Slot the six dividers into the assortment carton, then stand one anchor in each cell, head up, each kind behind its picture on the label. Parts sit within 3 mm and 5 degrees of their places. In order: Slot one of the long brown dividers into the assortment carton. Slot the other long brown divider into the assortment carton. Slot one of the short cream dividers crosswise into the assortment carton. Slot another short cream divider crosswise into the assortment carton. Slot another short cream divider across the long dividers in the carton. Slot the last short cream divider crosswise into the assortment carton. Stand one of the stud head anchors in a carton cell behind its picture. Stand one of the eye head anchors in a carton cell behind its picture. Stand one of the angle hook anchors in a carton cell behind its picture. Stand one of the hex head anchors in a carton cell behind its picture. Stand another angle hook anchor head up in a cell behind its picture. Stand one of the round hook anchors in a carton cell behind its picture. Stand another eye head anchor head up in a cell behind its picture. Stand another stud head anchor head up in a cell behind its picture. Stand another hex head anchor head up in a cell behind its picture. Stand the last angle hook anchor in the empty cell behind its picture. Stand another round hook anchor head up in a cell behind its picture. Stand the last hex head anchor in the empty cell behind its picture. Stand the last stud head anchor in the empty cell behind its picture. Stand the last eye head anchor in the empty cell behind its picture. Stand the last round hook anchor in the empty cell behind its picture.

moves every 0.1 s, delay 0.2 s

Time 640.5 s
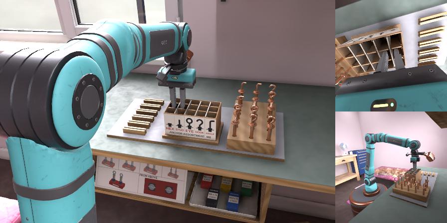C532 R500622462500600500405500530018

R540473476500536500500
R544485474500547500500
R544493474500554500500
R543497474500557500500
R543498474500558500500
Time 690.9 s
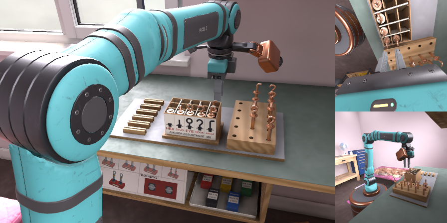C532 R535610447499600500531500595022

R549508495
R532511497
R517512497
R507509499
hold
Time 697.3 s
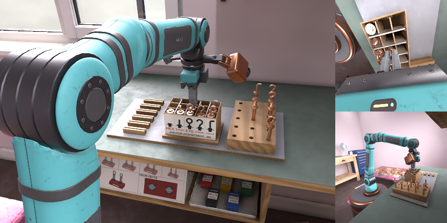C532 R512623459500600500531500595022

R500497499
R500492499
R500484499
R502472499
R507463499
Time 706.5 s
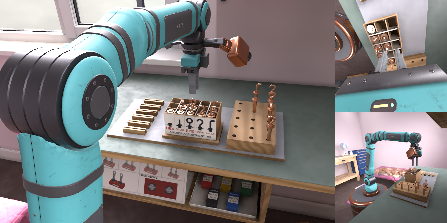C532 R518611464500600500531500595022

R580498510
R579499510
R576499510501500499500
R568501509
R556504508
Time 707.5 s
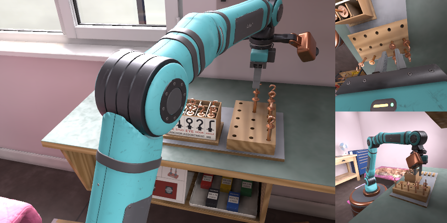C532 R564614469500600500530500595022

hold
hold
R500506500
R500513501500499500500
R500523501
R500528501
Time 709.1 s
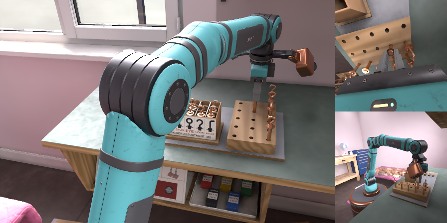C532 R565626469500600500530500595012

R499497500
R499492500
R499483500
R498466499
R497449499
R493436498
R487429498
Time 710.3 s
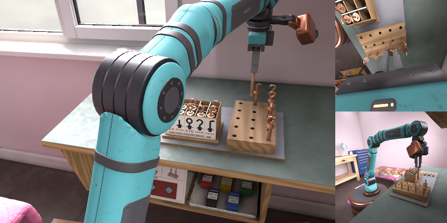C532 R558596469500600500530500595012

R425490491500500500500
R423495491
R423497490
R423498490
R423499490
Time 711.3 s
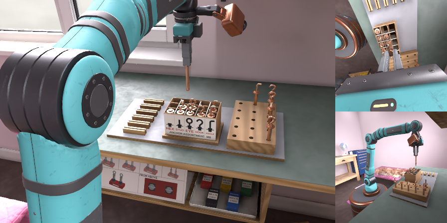C532 R503591465500600500530500595012

R490522498
R496513499
hold
hold
hold
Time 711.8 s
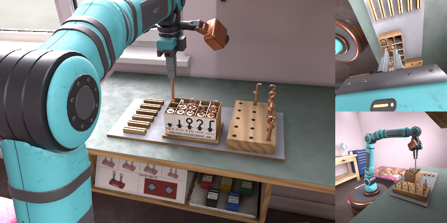C532 R496600465500600500530500595012

R500499499
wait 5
R500507499
R500518499
R500536499
R500551499
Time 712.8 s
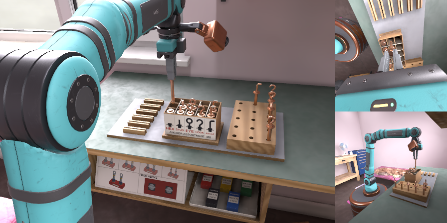C532 R496601465500600500530500595012

R500555499
R500552499
R500540498
R499527498
R499515498
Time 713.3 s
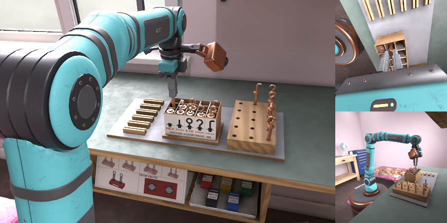C532 R496619465500600500530500595012

hold
hold
hold
hold
R500499499500501500510
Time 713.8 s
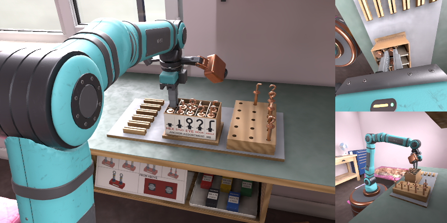C532 R496625464500600500530500595012

hold
hold
R500499499500500500500
R500495500
R500488500
R506475501
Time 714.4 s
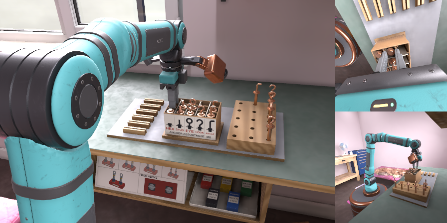C532 R496625464500600500530500595022

R515462503
R532459508
R550467512
R564480516
R573491518
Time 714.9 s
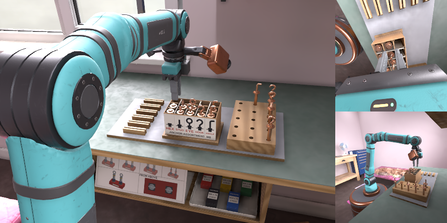C532 R502614466500600500530500595022

R576496519
R577498519
R577498519
R577499519
R577499519
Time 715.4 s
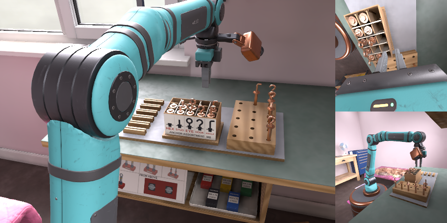C532 R529611472499600500530500595022

R575499519
R570500518
R561502515
R545506511
R528509507
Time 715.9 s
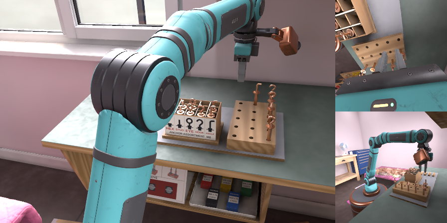C532 R558611479499600500530500595022

R514509503
hold
hold
hold
hold
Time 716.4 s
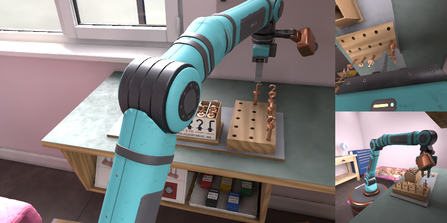C532 R568615481500600500530500595022

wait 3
R498498500
hold
hold
R498503501
R498509501
R498517501
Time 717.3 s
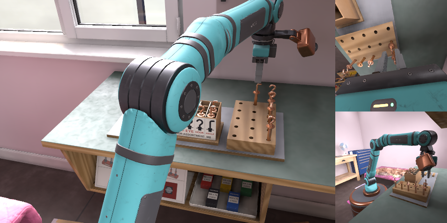C532 R568615481500600500530500595022

R498522501
R498520500
R499515499
R499508499
hold
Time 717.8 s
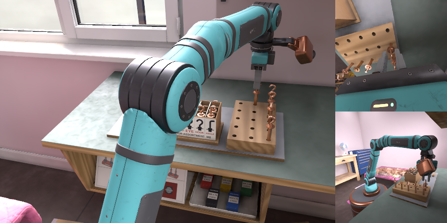C532 R568622482500600500530500595022

hold
R499499499500499500478
hold
hold
hold
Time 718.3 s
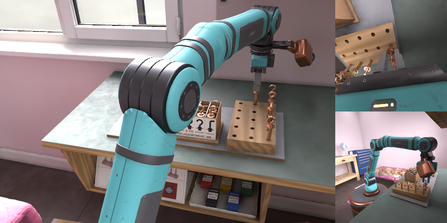C532 R568623481500600500530500595005

R499498499
R499492499
R499484499
R499468499
R497454498
R490443492
R481440484
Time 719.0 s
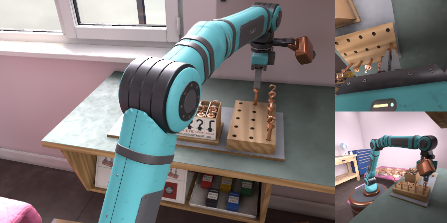C532 R568618481500600500529500596005

R469444476
R458451471
R448466469
R440478469
R437489470
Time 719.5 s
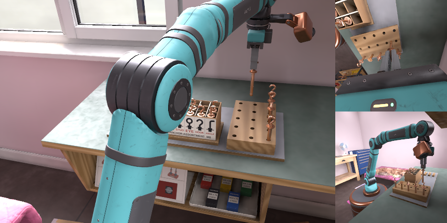C532 R559598475500600500530500596005

R438495471
R445499475
R454501479
R468505485
R481507491
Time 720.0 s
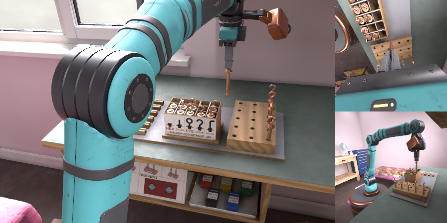C532 R536595465500600500530500596005

R491506496
R496503498
hold
hold
hold
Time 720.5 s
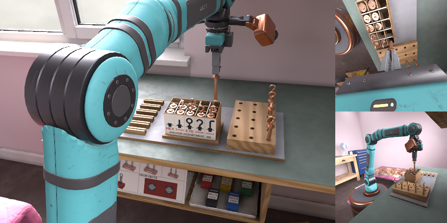C532 R530597463500600500529500596005

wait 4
R498507499
R498518499500501500500
R498537499
R499551499
R499556499
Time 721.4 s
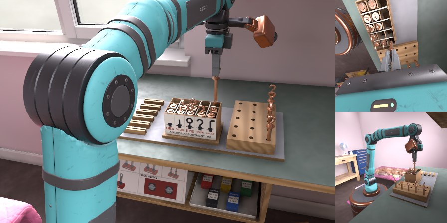C532 R529600463500600500530500595005

R499552499
R499540499
R499527498
R499515499
hold
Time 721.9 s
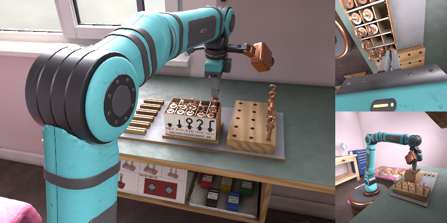C532 R529620463500600500530500595005

hold
hold
R499500499500500499517
hold
hold
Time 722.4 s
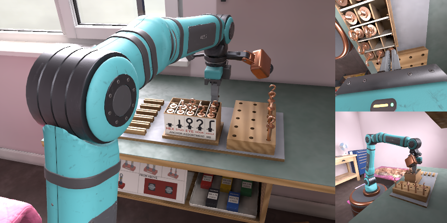C532 R529622462500600500530500595008

hold
R499497499
R499492499
R500484499
R501472498
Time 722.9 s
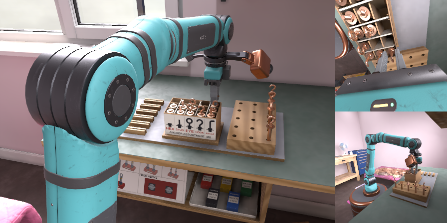C532 R529622462500600500530500595022

R505462495
R516465485
R529474474
R541486463
R549493456
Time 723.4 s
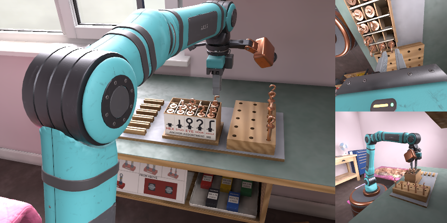C532 R533611459501600500530500595022

R552496453
R553498451500500500500
R552498452
R550499455
R543504461
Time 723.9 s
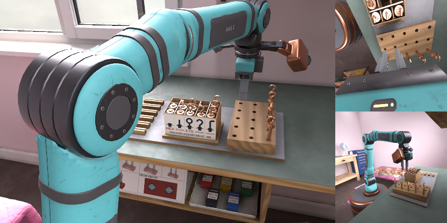C532 R552610441500600500530500595022

R534508469
R522512479
R512512488
hold
hold
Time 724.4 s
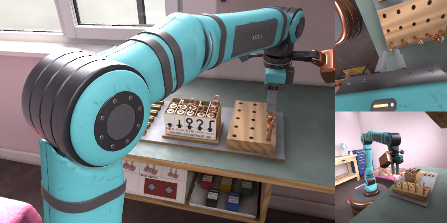C532 R564613430500600500530500595022

hold
hold
R499499499
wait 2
R499504500
R500510500
R500518501500499500500
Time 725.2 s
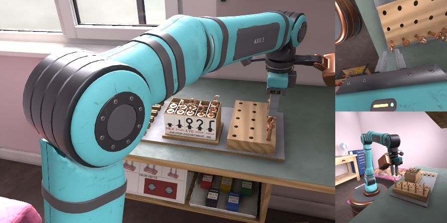C532 R565615429500600500530500595022

R500522500
R499520500
R499515499
R499509499
hold
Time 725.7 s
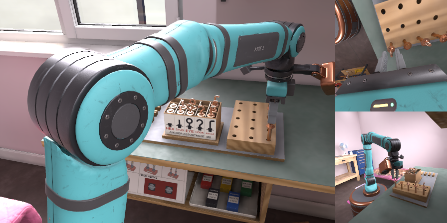C532 R565622430500600500529500596022

hold
R499499500500500500478
hold
hold
hold
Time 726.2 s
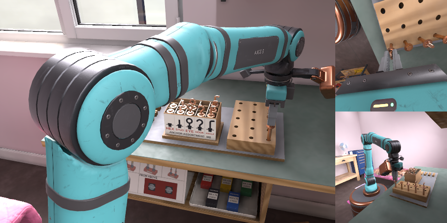C532 R565624430500600500529500596006

R499497499
R499492499
R499483499
R499467499
R498452500
R494439501
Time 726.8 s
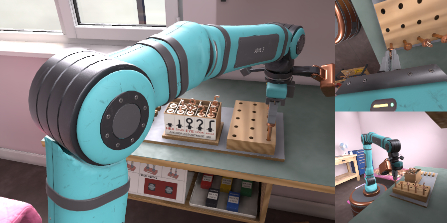C532 R565620430500600500529500596006

R489432504
R481430508
R473434513
R461446520
R450460526
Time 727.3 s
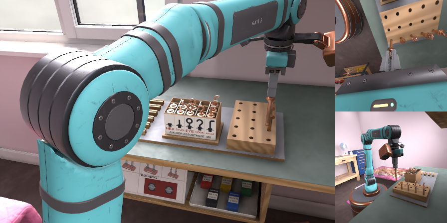C532 R561596432500600500529500596006

R441476531
R436487533
R434494534
R434499534
R437505533
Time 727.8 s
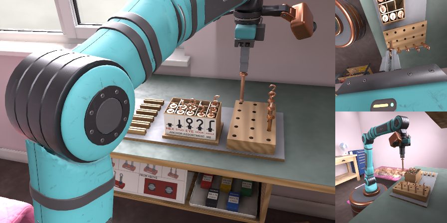C532 R541586444500600499529500596006

R442512530
R455521523
R469527515
R483526508
R492521503
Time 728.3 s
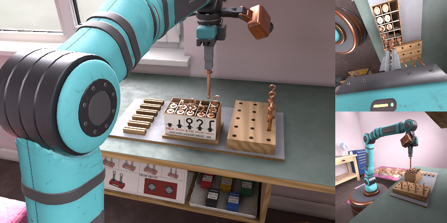C532 R521592456500600499529500596006

R496512501
R498506499
R499501499
hold
hold
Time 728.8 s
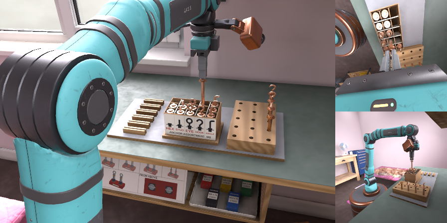C532 R519597457500600500529500596006

hold
hold
R500499499
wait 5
R500507499501501500500
R500518499
R500536498
R499551498
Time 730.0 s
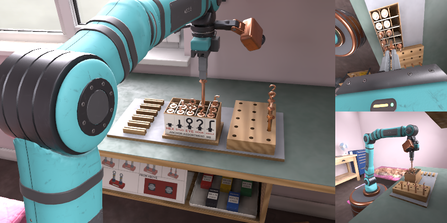C532 R520599457500600500530500595006

R499556499
R499552499
R499540499
R499527499
R499515499
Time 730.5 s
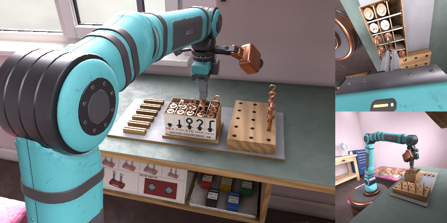C532 R520619457500600500530500595006

hold
hold
hold
R500500499500500500516
hold
hold
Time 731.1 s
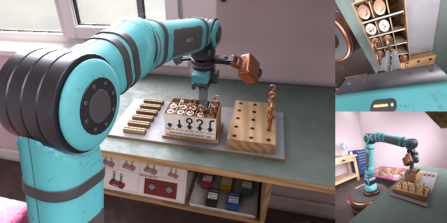C532 R520623457500600500530500595006

hold
R499497499
R499491500
R499483499
R502471499
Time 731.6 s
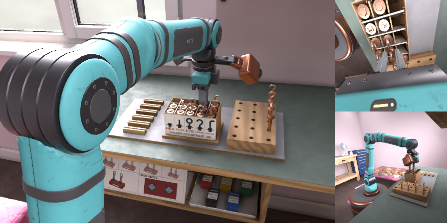C532 R520623457500600500530500595022

R508462496
R524465492
R541475487
R556486484
R566494481
